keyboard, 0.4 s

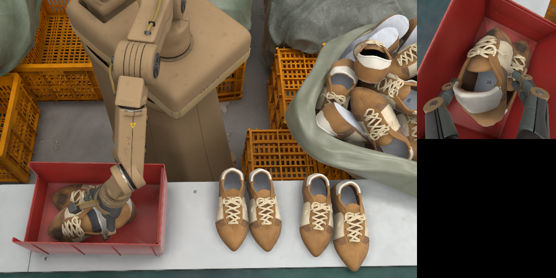R -250 977 279, -44 89 -8, -41 -12 90, 86, tips 0 -52 122, 10 48 123, -10 49 123. Camera 1879, 0 90 44, 100 0 0

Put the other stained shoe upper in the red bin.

> d1 r6 w1 k1 z2 thumb 0 -2 0 index 0 3 0 middle 0 3 0
